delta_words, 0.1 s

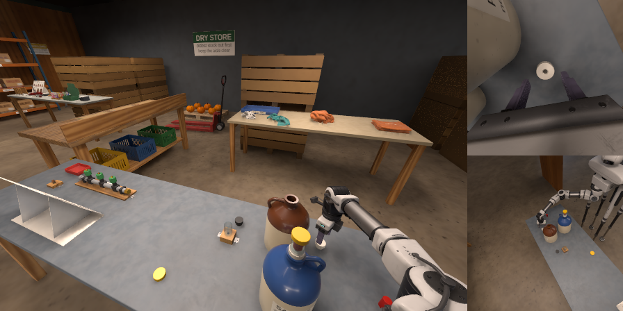R 380 653 496, 1 100 -1, 78 -1 62, 62. Base. Camera 728, 0 47 88, 100 0 0

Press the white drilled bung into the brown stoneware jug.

R down 25 away 1 tipaway 0
